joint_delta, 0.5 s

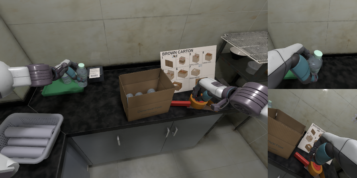R joints 71 57 -68 122 37 -49 43, 666 -121 207, 24 13 -96, 83 48 27, 0, tips 20 52 152, 30 66 155, 5 65 154. L joints 86 96 -94 123 17 -40 121, 594 522 217, 47 -28 -84, -71 -68 -17, 49, tips 21 -22 153, 30 -92 155, 6 -92 155. Torso joints 525. Base. Head 20 46. Camera 156 29 702, 65 24 -72, 35 -94 0

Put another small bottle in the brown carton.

Rt500502499i500497499 L487489587539680539188485t501485498i500510499m500506499 B500500500
